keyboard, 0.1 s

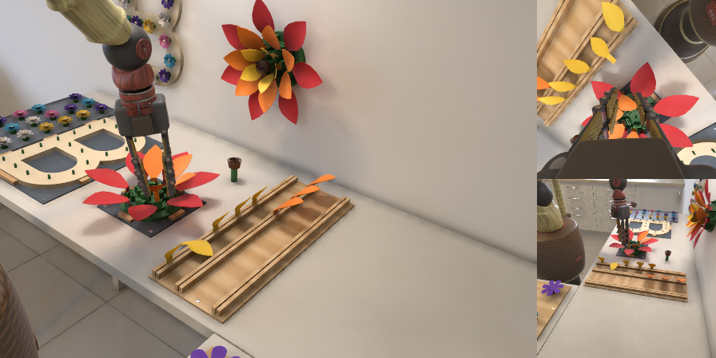R -190 549 884, 14 99 0, -97 13 -20, 35. Base. Camera 647, 3 51 86, 100 -6 0

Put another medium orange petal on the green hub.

> f2 x1
